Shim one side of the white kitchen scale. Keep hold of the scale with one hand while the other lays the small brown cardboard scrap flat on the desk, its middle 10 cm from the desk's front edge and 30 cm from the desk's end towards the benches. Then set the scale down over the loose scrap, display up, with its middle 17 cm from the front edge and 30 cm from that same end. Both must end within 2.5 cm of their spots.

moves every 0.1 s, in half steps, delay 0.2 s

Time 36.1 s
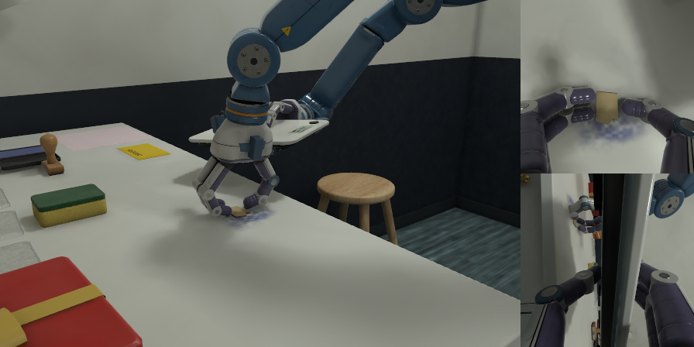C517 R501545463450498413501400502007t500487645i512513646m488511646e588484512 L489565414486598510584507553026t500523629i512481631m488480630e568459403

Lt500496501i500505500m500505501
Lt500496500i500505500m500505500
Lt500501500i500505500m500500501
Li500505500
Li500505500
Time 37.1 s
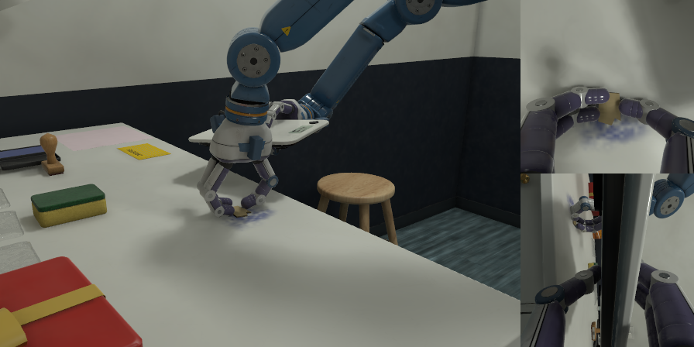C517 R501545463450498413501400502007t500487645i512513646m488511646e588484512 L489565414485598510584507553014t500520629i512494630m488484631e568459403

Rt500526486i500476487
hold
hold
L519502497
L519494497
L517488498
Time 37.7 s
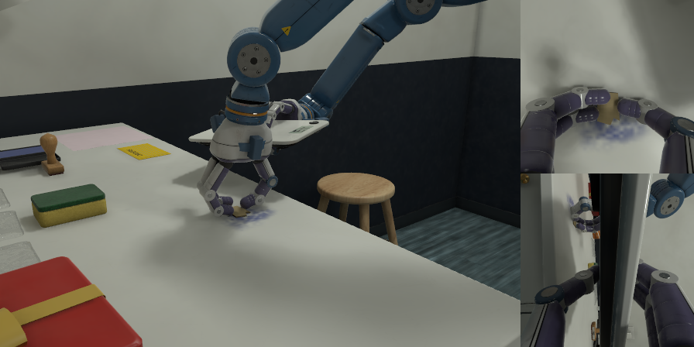C517 R501545462450498413501400502007t500487645i512512646m488511646e588484512 L489565414486598510584507553013t500519630i512495629m488483631e568459403

L517482498
L517480498
L516478499500500500500
L517488498
hold
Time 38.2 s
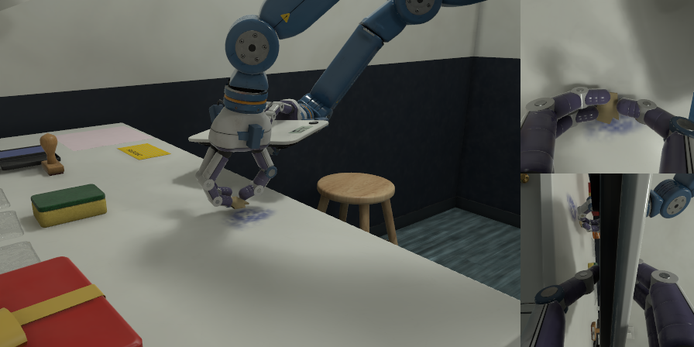C517 R501545462450498413501400502007t500487645i512512646m488511646e588484512 L489559414485598510584507553013t500519630i512495629m488483631e568454403

hold
hold
hold
L524496479
L539496457500498500500
L553496433
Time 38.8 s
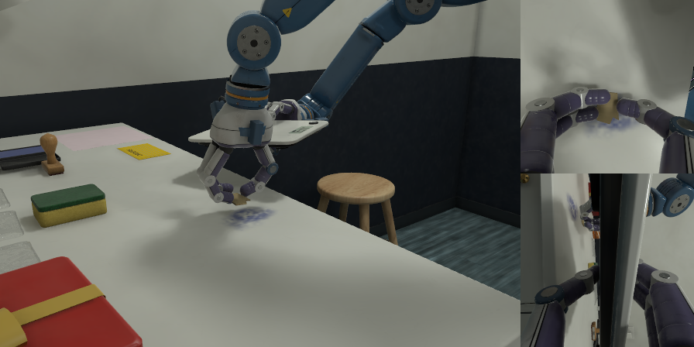C517 R500545463450498413501400502007t500487645i512512646m488511646e588484512 L490559413486598510584507553013t500519630i512495629m488483631e569452401

L559496422
L553506433
L541520453
L523524474
L510518491
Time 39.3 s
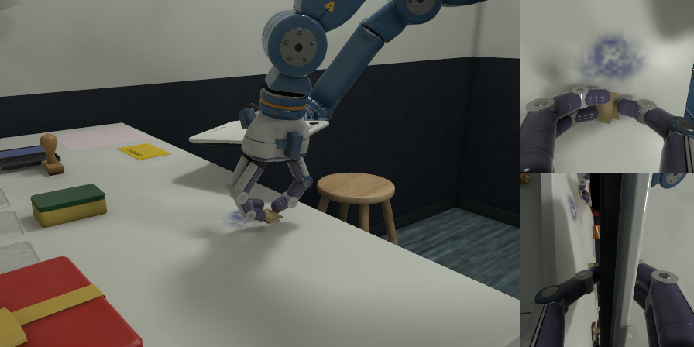C517 R501545462451498413501400502007t500487645i512512646m488511646e588484512 L502562397485598511584507554013t500519630i512495629m488483631e572444388

L506510497
hold
hold
hold
hold
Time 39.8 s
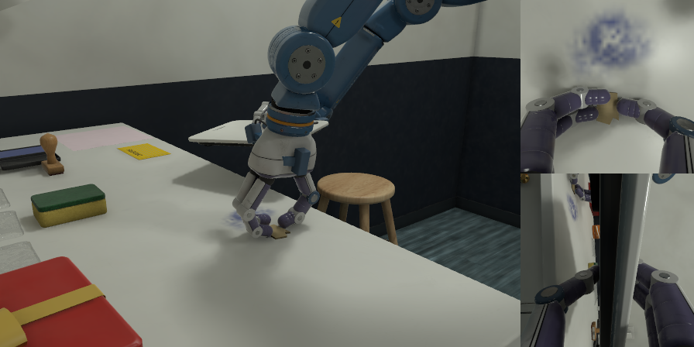C517 R501545462450498413501400502007t500487645i512512646m488511646e588484512 L503565396486598510584507554013t500519630i512495629m488483631e571446388

hold
Lt500498499m500503499
Lt500501500m500501500
Lt500502500i500498500m500498500
Lt500505500i500495500m500495500
Lt500510501i500483501m500488500
Lt500514500i500482501m500482500
Lt500514500i500482501m500486499
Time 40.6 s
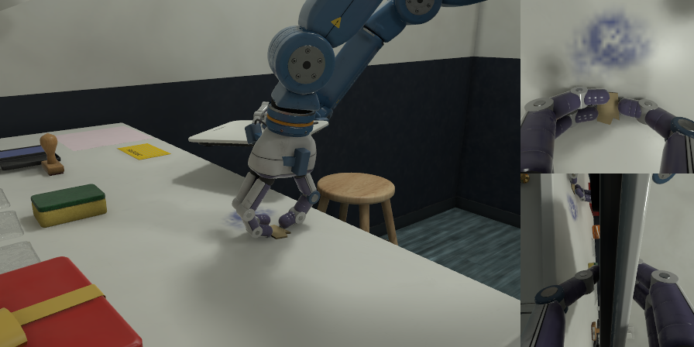C517 R501545462450498413501400502007t500487645i512512646m488511646e588484512 L503565396486598510584507554019t500522629i512492629m488481631e571446388

Lt500511501m500496500
L506488497t500508501m500502499
L506470497i500497500m500504500
L504452496t500498500
L506446497t500493500m500501500
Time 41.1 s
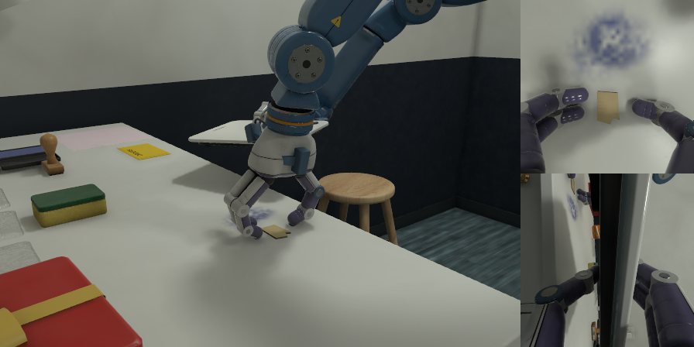C517 R500545462450498413501400502007t500487645i512512646m488511646e588484512 L503563396486598510584506554051t500538630i512471630m488469630e572444388

L506456497t500493500
L506478497
L504492496
hold
hold
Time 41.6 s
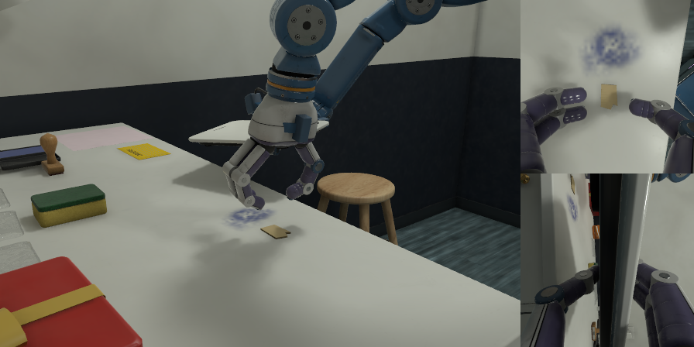C517 R501545462451498413501400502007t500487645i512512646m488511646e588484512 L503554396485598510584507554045t500532630i512470630m488470630e574438387

hold
Li500500501
Lt500504506i500495506m500495506
Lt500518514i500481514m500481514
Lt500532515i500466515m500466515
Lt500533510i500464509m500464509
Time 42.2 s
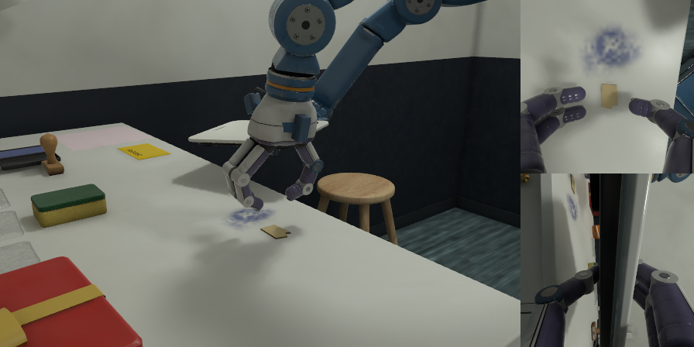C517 R501545462450498413501400502007t500487645i512512646m488511646e588484512 L503554396486598510584507554058t500538637i512463638m488463638e574438387

Lt500523503
Lt500514499i500489500m500489500
hold
Lt500503499i500499500
L507494499t500495500i500506500m500506500
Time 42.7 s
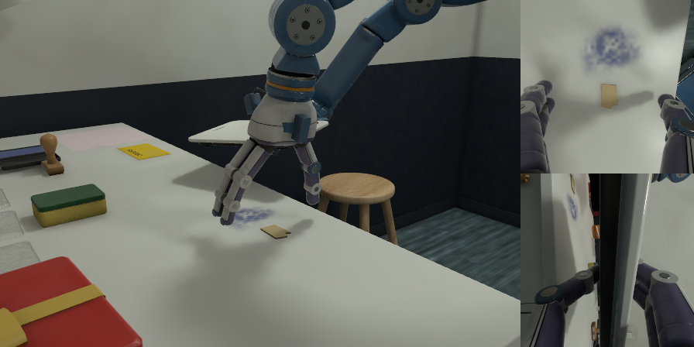C517 R501545462450498413501400502007t500487645i512512646m488511646e588484512 L503554396486598510584507554126t500575646i512426647m488426647e574438387

L510482508501506501500t500488500i500512500m500512500
L513468518505514503500t500489500i500511500m500511500
L518452529510520502500t500491499i500510499m500510499
Rt500525487i500475487 L519446534512520505500t500493499i500510499m500510499
L514462522506510516500t500494500i500511500m500511500
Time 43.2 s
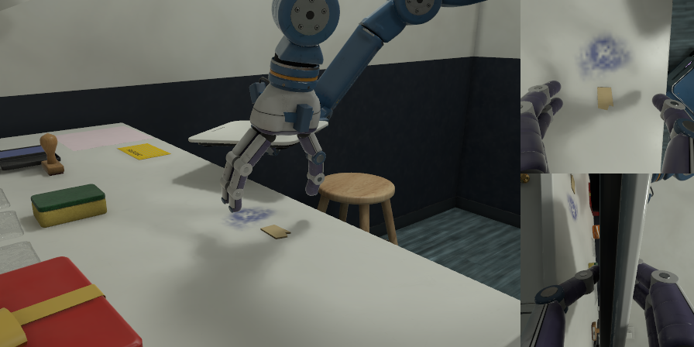C517 R501545462451498413501400502007t500487645i512512646m488511646e588484512 L505549400486598516589506546106t500563646i512439647m488439647e576434386

L510486505500498527500t500494500i500512500m500512500
L509496498498494534500t500493500i500512500m500512500
L509496498497492535500t500492500i500512500m500512500
L507496499499494528500t500492500i500512500m500512500
L506498497496496520500t500492500i500510500m500510500
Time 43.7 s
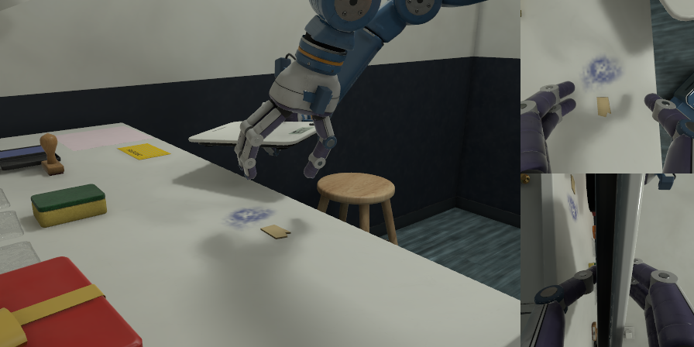C517 R501545462451498413501400502007t500486645i512512646m488510646e588484512 L506544404463591518586526545078t500552646i512457647m488457647e581425383

L509496484494494514500t500491500i500505500m500505500
L517488482496494514500t500491500i500503500m500503500
L514492498500496518500t500489500m500502500
L501500507500496527500t500497500i500505500m500505500
L501500507498494534500t500498500i500501500m500501500
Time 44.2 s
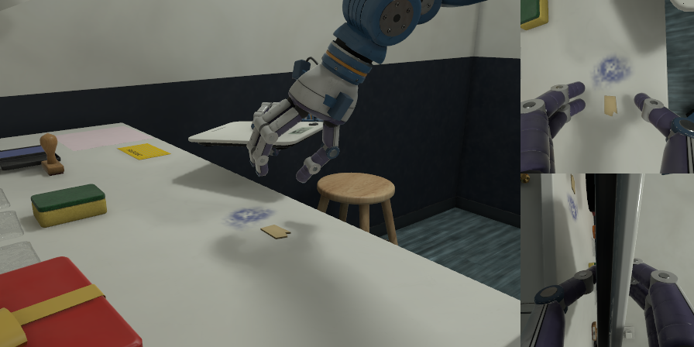C517 R501545462451498413501400502007t500486645i512512646m488510646e588484512 L507544403448584513578541547056t500539646i512466647m488466647e583424382

L507498502497492535500t500495499i500504499m500504499
L511498503495496534500t500497500i500499500m500499500
L521496514493508531500
L528496526489520526500
L530496530487524525500
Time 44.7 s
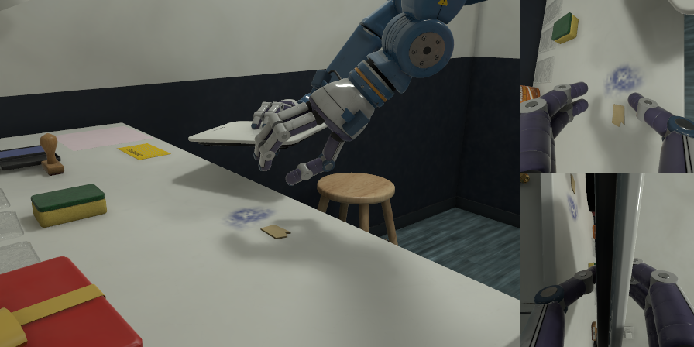C517 R501545462450498413501400502007t500486645i512512646m488510646e588484512 L507544405425566510562563547049t500534645i512468647m488468647e579428386

L530496530487524525500
L530498527487522525500
L531498529487524525500
L531496531487524525500
L530496530489524523500
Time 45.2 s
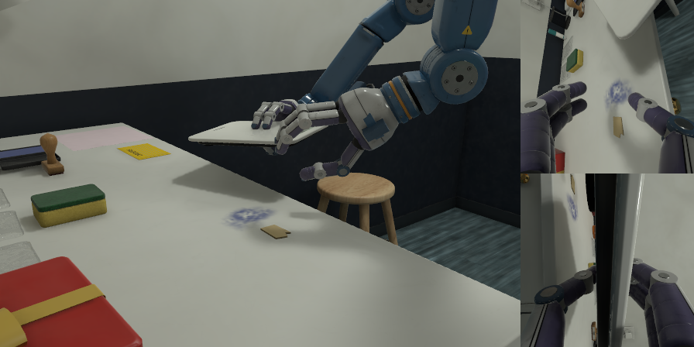C517 R501545462450498413501400502007t500486645i512512646m488510646e588484512 L514543414415549520553581525050t500534646i512467647m488467647e576434390

L530496530489524523500
L528496528487524525500
L528498528487524525500
L530498530487524525500
L530496530489524523500
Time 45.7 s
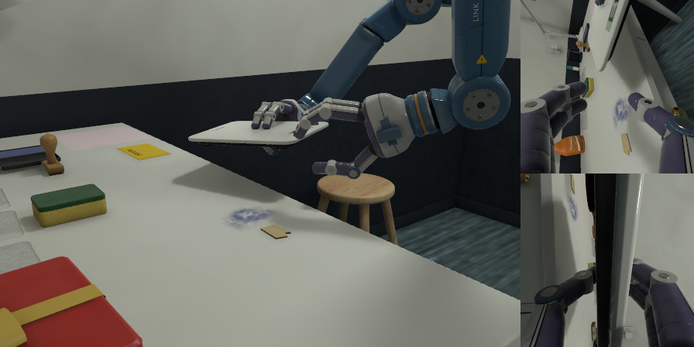C517 R501545462450498413501400502007t500486645i512512646m488510646e588484512 L521542422412533534537593505050t500534646i512467647m488467647e572442393

L528498531489522523500
L526502538493520528500
L522508548500514530500
L517514558507508529500
L505514560513504526500
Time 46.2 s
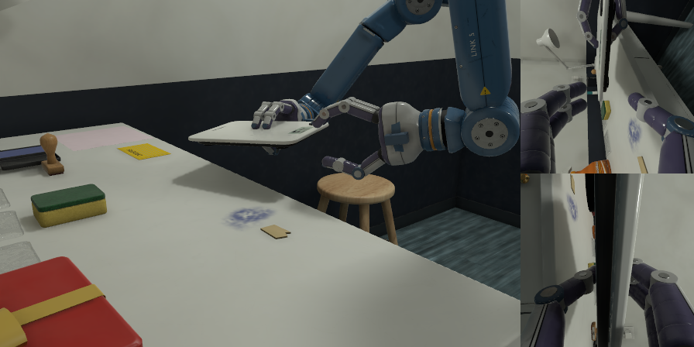C517 R501545462450498413501400502007t500486645i512512646m488510646e588484512 L527542433414515548514599493050t500534646i512467647m488467647e568453401

L484510554512500519500
L468504545508500515500
L459502535505500509500
L455500527503500506500
L455500527501500504500
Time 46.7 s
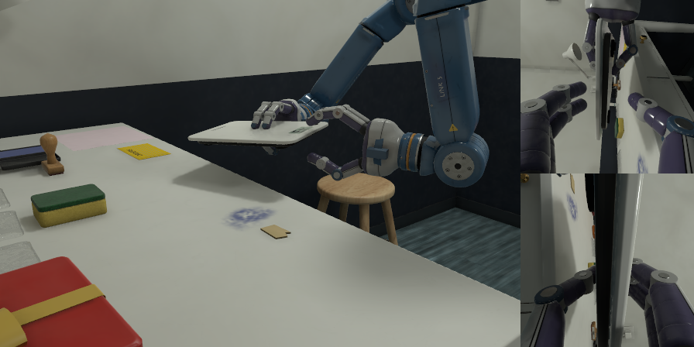C517 R500545463450498413501400502007t500486645i512512646m488510646e588484512 L521545447414496550497600502050t500534646i512467647m488467647e569466419

L456498526503498503500
L462498523
L472498517501500501500
L488498508
hold
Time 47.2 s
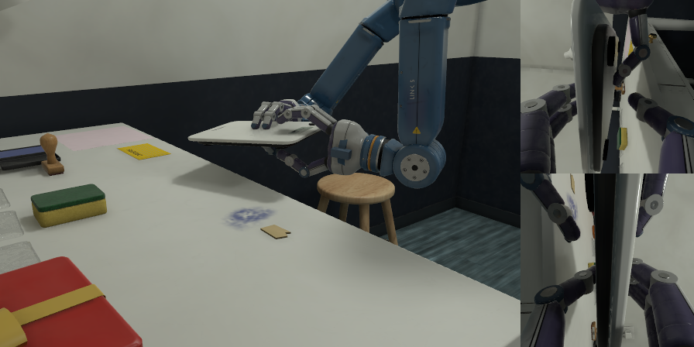C517 R500545463450498413501400502007t500486645i512512646m488510646e588484512 L510545453414493550494600504050t500534646i512467647m488467647e570468423

hold
L506496500
Lt500495500i500505500m500505500
hold
Lt500495500i500505500m500505500
Lt500494500i500505500m500505500
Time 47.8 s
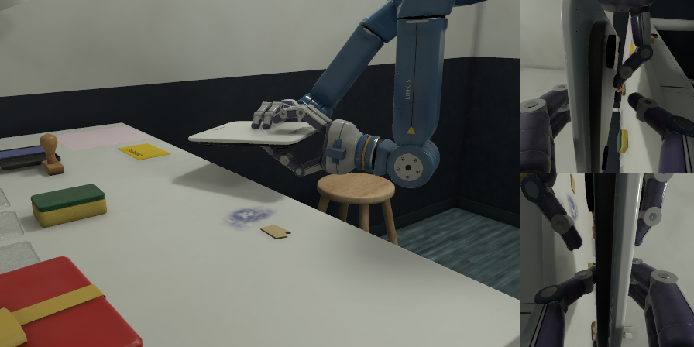C517 R501545462450498413501400502007t500486645i512512646m488510646e588484512 L509545454414493550494600503046t500532646i512470647m488469647e570468423

Lt500494500i500505500m500505500
Lt500494500i500505500m500505500
Lt500494500i500505500m500505500
Lt500494500i500505500m500505500
Lt500494500i500505500m500505500
